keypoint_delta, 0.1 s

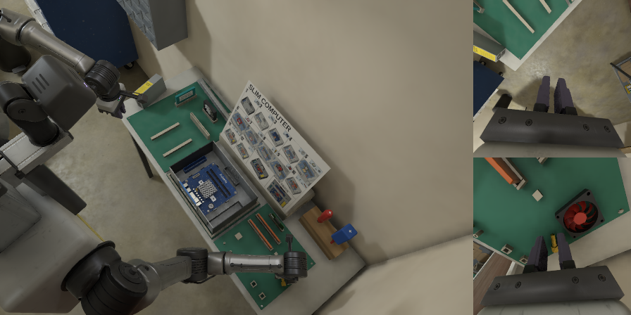R 264 1206 142, 0 100 0, 99 0 13, 20. L -324 931 611, 0 100 0, -28 0 -96, 12. Base. Camera 1254, 7 90 44, 100 -8 0

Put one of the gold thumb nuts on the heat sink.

R500512497 L500500500500500500500500500 B500500500
